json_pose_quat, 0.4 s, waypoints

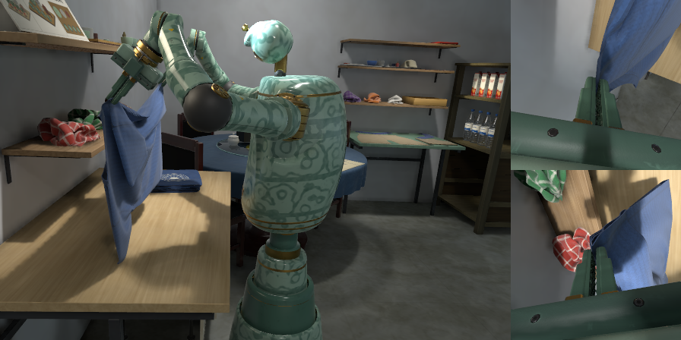R 471 -320 1316, 63 1 -78, -78 2 -63, 4. L 481 269 1305, 63 -1 -78, -78 2 -63, 4. Base. Camera 186 1241 1397, -6 -96 -26, -100 5 5
{"right": {"position": [0.471, -0.320, 1.316], "rotation": [0.241, -0.661, 0.673, -0.230], "gripper": 0.004}, "left": {"position": [0.481, 0.269, 1.305], "rotation": [0.234, -0.660, 0.674, -0.235], "gripper": 0.004}, "base": [0.000, 0.000, 0.000]}

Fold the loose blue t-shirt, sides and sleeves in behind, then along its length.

{"right": {"position": [0.478, -0.326, 1.321], "rotation": [0.248, -0.665, 0.661, -0.244], "gripper": 0.000}, "left": {"position": [0.477, 0.273, 1.323], "rotation": [0.240, -0.667, 0.661, -0.244], "gripper": 0.000}}
